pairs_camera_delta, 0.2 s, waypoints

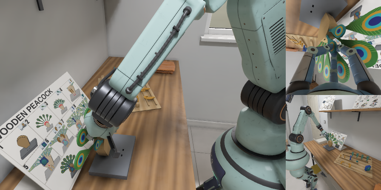R -144 111 568, -34 38 86, -94 -23 -27, 0, tips 0 -10 145, 4 6 146, -5 5 146. Base. Camera 595, 2 -85 -52

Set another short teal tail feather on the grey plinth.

position x=+0 y=+2 z=+5 rotation rx=+0.0 ry=-0.3 rz=+0.1 grip=+34 thumb thumb_x=+0 thumb_y=+27 thumb_z=-18 index index_x=-31 index_y=-21 index_z=-31 middle middle_x=+30 middle_y=-20 middle_z=-30 | base forward=+0 left=+0 turn_left=+0.0
